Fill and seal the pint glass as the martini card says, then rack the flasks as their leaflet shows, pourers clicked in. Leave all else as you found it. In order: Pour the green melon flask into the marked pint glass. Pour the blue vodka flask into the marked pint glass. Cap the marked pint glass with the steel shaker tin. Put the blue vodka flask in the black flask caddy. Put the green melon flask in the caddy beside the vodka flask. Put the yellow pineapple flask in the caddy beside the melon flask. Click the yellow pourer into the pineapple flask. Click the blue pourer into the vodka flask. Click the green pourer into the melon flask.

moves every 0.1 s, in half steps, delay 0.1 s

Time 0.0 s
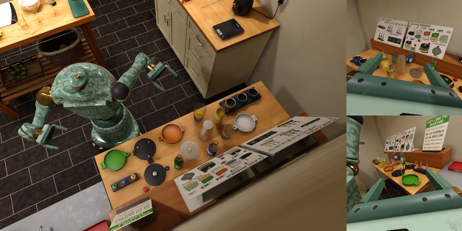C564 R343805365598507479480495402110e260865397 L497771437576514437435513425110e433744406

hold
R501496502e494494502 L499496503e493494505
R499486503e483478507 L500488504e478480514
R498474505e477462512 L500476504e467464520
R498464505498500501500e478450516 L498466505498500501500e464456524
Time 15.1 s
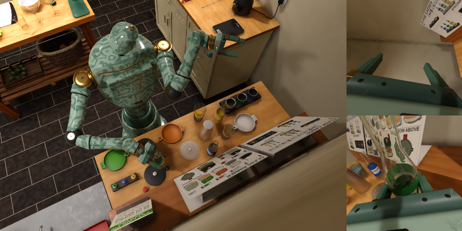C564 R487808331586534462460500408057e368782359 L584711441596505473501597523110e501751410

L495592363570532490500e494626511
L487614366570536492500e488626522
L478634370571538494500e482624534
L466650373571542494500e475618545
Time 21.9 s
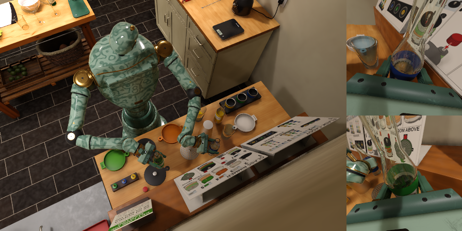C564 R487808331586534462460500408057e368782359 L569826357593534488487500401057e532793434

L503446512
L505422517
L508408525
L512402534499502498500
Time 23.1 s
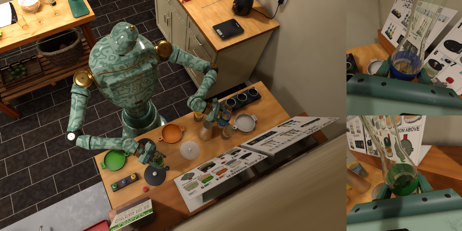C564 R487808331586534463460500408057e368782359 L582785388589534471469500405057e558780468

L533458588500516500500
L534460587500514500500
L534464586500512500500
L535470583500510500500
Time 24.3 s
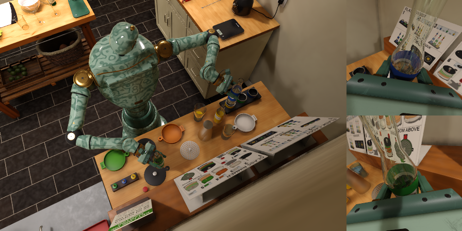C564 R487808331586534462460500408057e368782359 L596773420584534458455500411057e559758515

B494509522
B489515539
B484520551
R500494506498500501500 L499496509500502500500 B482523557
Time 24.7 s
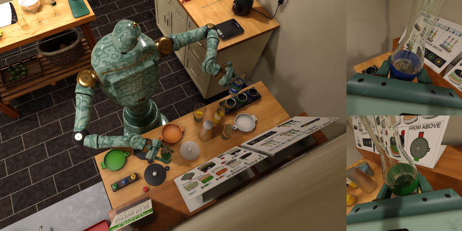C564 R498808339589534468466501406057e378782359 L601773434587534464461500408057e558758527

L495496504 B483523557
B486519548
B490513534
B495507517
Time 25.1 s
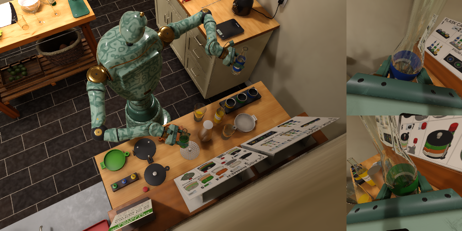C564 R526808366593534484483499401057e401782363 L610773478591534478477500403057e551758559

hold
hold
hold
hold
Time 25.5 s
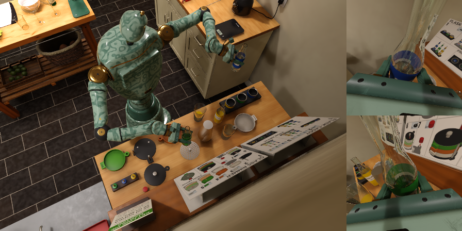C564 R528808368593534486485500401057e406782365 L610773481592534480479500402057e550758565

hold
hold
hold
R498488501 L496494484
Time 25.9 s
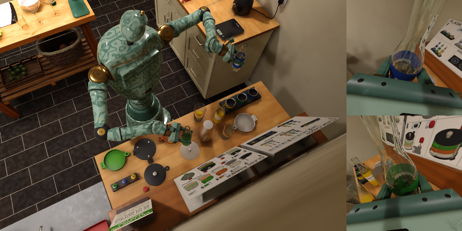C564 R528808368593534486485500401057e406782365 L610773482592534480479500402057e550758565

R498476501 L494490466
R498464501 L493486436
R498454501 L490484409
R497460499 L486480395
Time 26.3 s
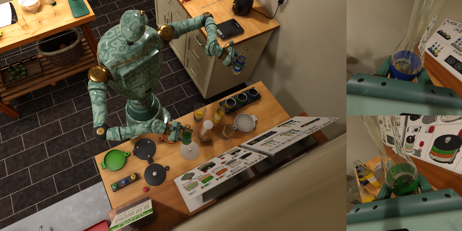C564 R528803369593534486485500401057e405779364 L609771471592534480479500402057e555763557

R498472501 L486478393
R499484503 L477484395496502500500
L467490395494506502500
L454498400492508506500
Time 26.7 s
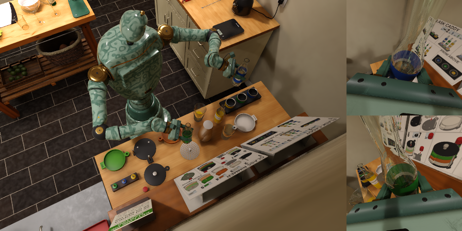C564 R528798369593534486485500401057e406775363 L606769448591535479478499402057e563772531

L439506406488512507500e500512422
R496496502 L425516419485516511500
L413526432482518514500
L406532442479520517500
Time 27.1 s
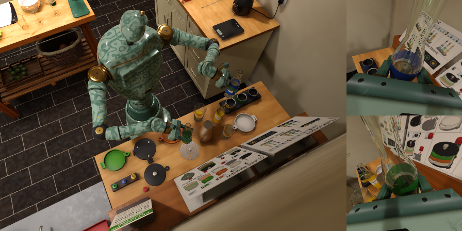C564 R528798368593534486485500401057e406775363 L592772428586539467470488406057e563775513

L402534448479522517500
L401536450479522517500
L402534452479522517500
L400534453477522518500
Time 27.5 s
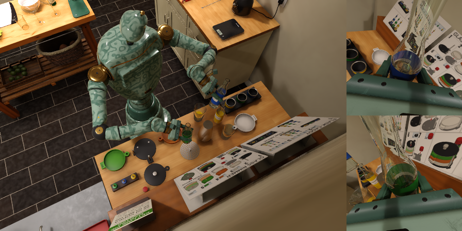C564 R528798368593534486485500401057e406775363 L573779417576543451459471413057e560782506

L400534453477522518500
L397536452479522517500
L401536455479522517500
L403540460477522518500
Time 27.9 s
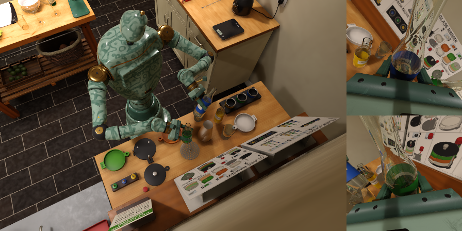C564 R528798368593534486485500401057e406775363 L549788405558542430451450429057e556790500

L408546467475524519500
L416556476476524521500
L428562489478524520500
L443572504477524518500e495528556
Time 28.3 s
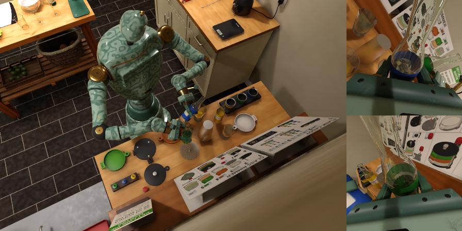C564 R528798368593534486485500401057e406775363 L530799398540535415450431448057e551800499

L454582515475524519500
L467586525475524519500
L474586531477524518500
L477566529479520522500
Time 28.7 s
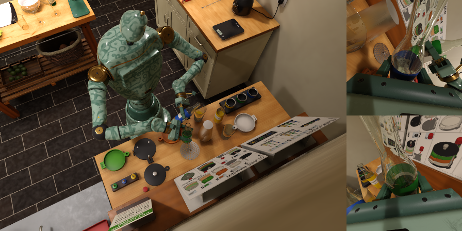C564 R528798368593534486485500401057e406775363 L521817401520522405454416471057e548807513

L481540521479514528500
L485508511482506529500
L488486503486502528500
L493480499490500524500
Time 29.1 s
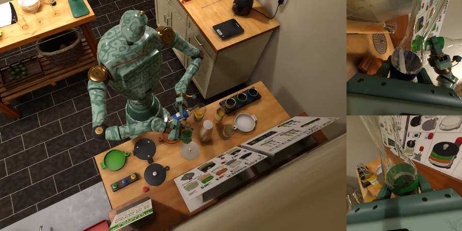C564 R528798368593534486485500401057e406775363 L517824404508511401470406487057e543813525

L496484500494500516500
L498490501497500508500
hold
hold
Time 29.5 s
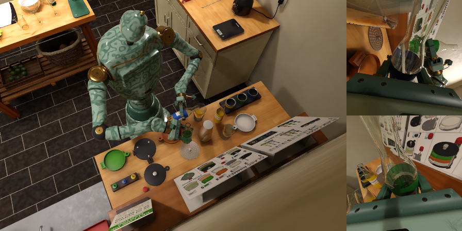C564 R528798368593534486485500401057e406775363 L517821404507508401480403491057e541815525

L499498503498500501500
hold
hold
R497494503
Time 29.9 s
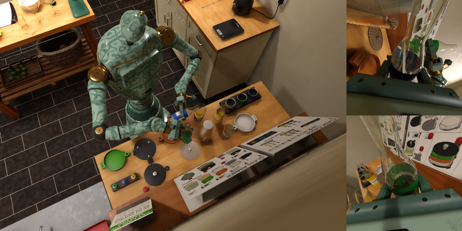C564 R528798368593534486485500401057e406775363 L517821404507507401480402491057e541815526

hold
hold
hold
hold
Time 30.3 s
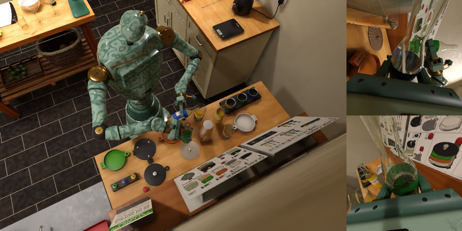C564 R527798369593534486485500401057e405775363 L517822404507507401480402491057e541815526

hold
hold
hold
L498492501498500505500
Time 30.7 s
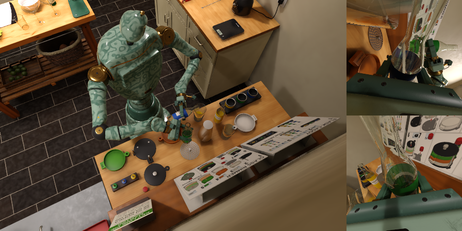C564 R527798369593534486485500401057e405775363 L517822404507507401480402491057e541815526

L498486501497500508500
L498482501494500511500
L499480503494500516500
L499478503492498516500
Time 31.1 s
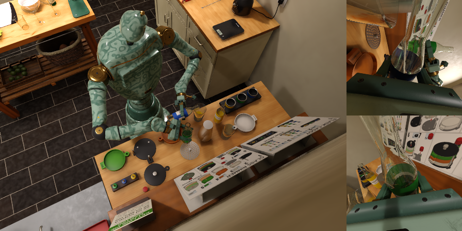C564 R527798369593534486485500401057e405775363 L517819404506505400487401494057e540815526

L499480503493498514500
L498482501495500513500
L498486501496500510500
L498490501
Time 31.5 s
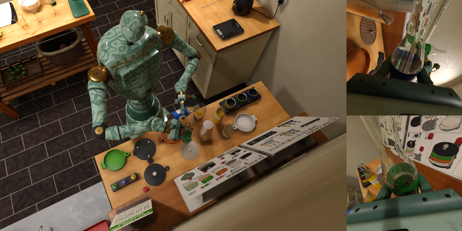C564 R527798369593534486485500401057e405775363 L517815404507501400497400498057e538817527

hold
hold
hold
hold
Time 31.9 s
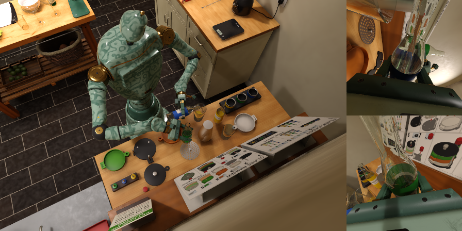C564 R527798369593534486485500401057e405775363 L517815404507501400498400499057e538817527

hold
hold
hold
L499502503501500497500
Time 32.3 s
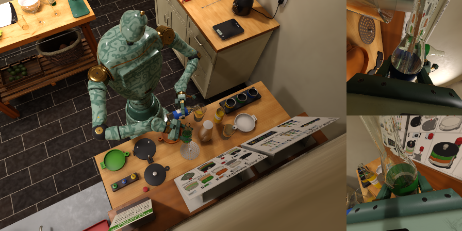C564 R527798369593534486485500401057e405775363 L517815404507501400498400499057e538817527

L499506503503500492500
L498512501505500487500
L498518501506500484500
L499516503507500486500
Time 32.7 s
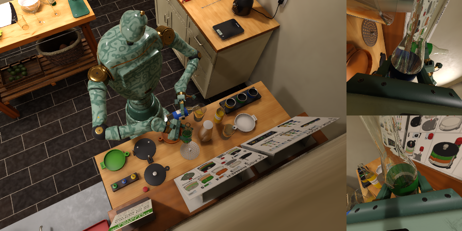C564 R527798369593534486485500401057e405775363 L517817404507503400492400497057e539817527

L499508503505500491500
L498504501
L498500501499500498500
hold
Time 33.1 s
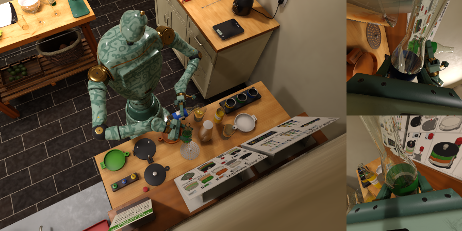C564 R527798369593534486485500401057e405775363 L517820404507506400485401493057e540816526

L499496503
hold
hold
hold
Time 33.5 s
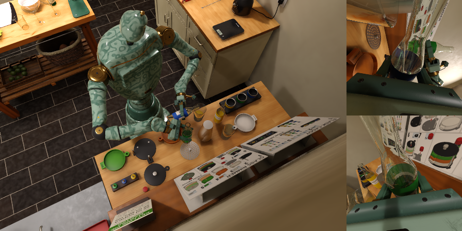C564 R527798369593534486485500401057e405775363 L517820404507506400484401493057e540816526

hold
hold
hold
hold
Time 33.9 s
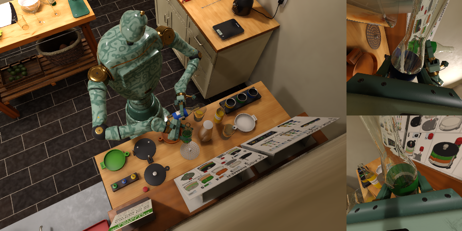C564 R527798369593534486485500401057e405775363 L517820404507506400484401493057e540816526

hold
hold
hold
hold
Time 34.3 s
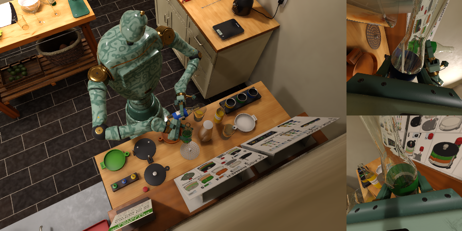C564 R527798369593534486485500401057e405775363 L517820404507506400484401493057e540816526

hold
hold
hold
hold
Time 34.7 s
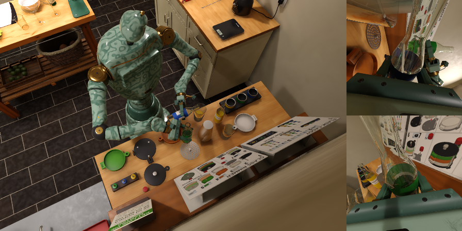C564 R527798369593534486485500401057e405775363 L517820404507506400484401493057e540816526

hold
hold
L498492501498500505500
L498486501496500510500
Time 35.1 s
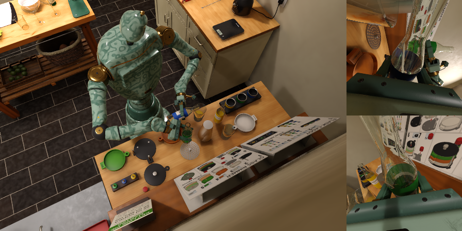C564 R527798369593534486485500401057e405775363 L517820404507506400485401493057e540816526

L498482501493500514500e501498502
L498478501494500516500e499500503
L501480502493500514500e494504502
L501484502494500511500e493506503
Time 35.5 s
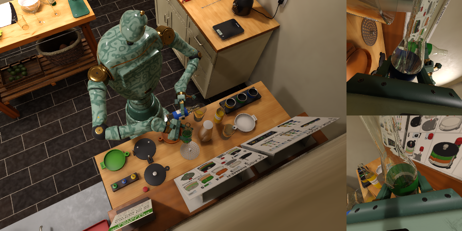C564 R527798369593534486485500401057e405775363 L517816404507503400494400497057e539816526

L498490501
hold
hold
hold
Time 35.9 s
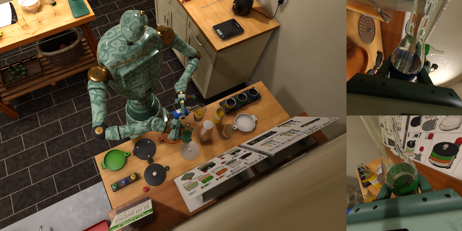C564 R527798369593534486485500401057e405775363 L517815404507501400499400499057e538817527

hold
hold
L499500503501500497500
L499506503502500495500
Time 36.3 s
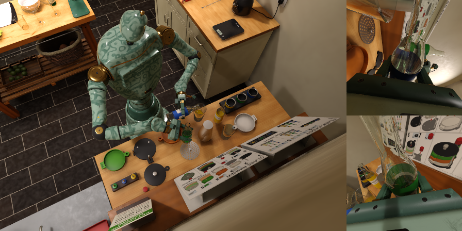C564 R527798369593534486485500401057e405775363 L517815404507501400498400499057e538817527

L498512501504500490500
L498516501506500484500
L498514501507500486500
L501508502505500491500
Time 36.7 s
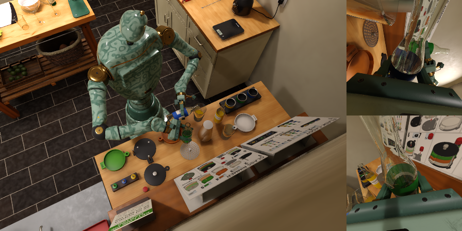C564 R527798369593534486485500401057e405775363 L517818404507504400489401495057e539816526

hold
hold
hold
hold
